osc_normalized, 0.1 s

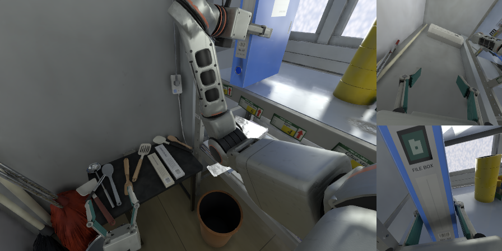R 588 -532 1179, 9 -98 -17, -100 -9 1, 54. L 583 6 768, 52 -8 85, -16 -99 0, 104. Head -33 36. Camera 227 -48 1238, 68 -44 -59, -54 -84 0

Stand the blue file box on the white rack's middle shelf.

[-0.001, -0.093, -0.019, -0.018, -0.004, -0.028, 0.35, 0.000, 0.000, 0.000, 0.000, 0.000, 0.000, -0.45, 0.000, 0.000]
